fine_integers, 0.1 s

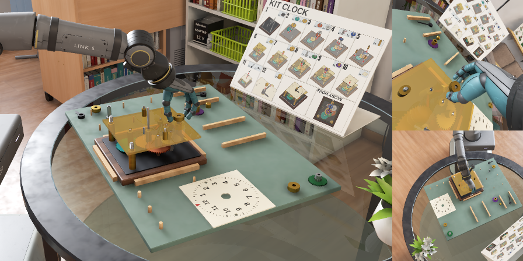R 613 -31 97, 0 -2 -100, 88 47 -1, 33, tips 12 17 104, 20 62 106, 6 63 105. Base. Camera 574 -1083 649, 7 87 -49, 100 -6 3
61342,-3067,9725,16155,26859,-278,3326,1239,1656,10421,2030,6227,10559,561,6256,10534,0,0,0

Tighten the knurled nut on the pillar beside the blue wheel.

61500,-3330,9942,8266,30229,13,3324,1253,1662,10423,2015,6262,10554,563,6260,10538,-2,-5,-2
